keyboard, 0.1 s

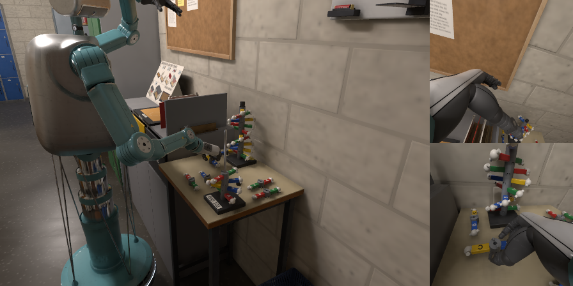R -11 569 1176, 3 82 57, 100 1 -7, 24, tips 15 20 125, 15 73 126, 6 44 74. L -197 -72 1353, 65 55 -52, -61 -4 -79, 96, tips 15 12 123, 21 -106 124, 4 -106 125. Base. Camera 595, 0 38 92, 100 0 0

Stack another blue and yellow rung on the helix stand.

R> f2 w1 x6 thumb 0 1 0 index 0 -1 0
